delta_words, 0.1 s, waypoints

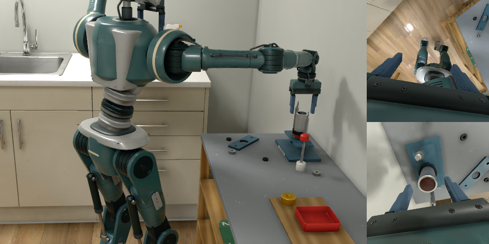R 491 625 1816, 1 100 -1, -100 0 -9, 72. L -119 356 1991, 0 100 0, 72 0 -69, 110. Base. Camera 1626, 1 36 93, 100 -4 0

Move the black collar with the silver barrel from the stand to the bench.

R down 47 tipaway 0 L right 0 B500500500
